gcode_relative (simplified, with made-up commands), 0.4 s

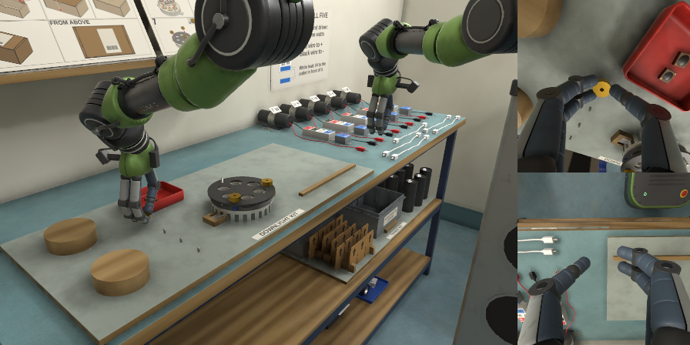R 303 -426 132, -1 0 -100, -8 100 0, 36, tips 0 -27 146, 12 26 147, -12 26 147. L 521 178 42, -1 2 -100, 42 -91 -2, 15, tips 0 16 144, 12 -16 146, -12 -17 147. Base. Camera -129 582 425, 60 -71 -38, -76 -65 0

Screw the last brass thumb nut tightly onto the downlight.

T1 G91 G1 X0.0 Y0.0 Z0.0 A0.0 B0.0 C0.0 S36.5
T2 G91 G1 X-7.4 Y-32.7 Z53.2 A0.0 B-0.2 C5.1 S0.8
